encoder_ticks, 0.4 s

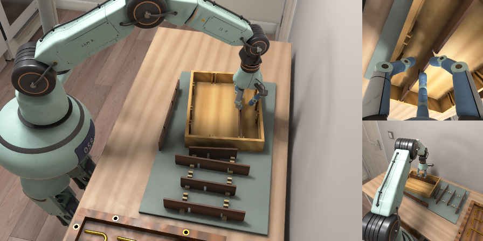R joints -20 50 68 -2 58 -166, 584 220 82, -1 0 -100, -99 -13 1, 32, tips 0 -24 147, 21 12 146, -20 12 146. Torso joints 312. Base. Camera 577 -768 1024, -14 67 -73, 98 21 0
1815,2616,2822,2024,2708,161,32,0,-24,147,21,12,146,-20,12,146,312,0,0,2048

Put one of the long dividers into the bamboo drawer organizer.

1815,2617,2821,2023,2708,162,40,0,-27,147,27,16,148,-25,15,148,311,0,0,2048
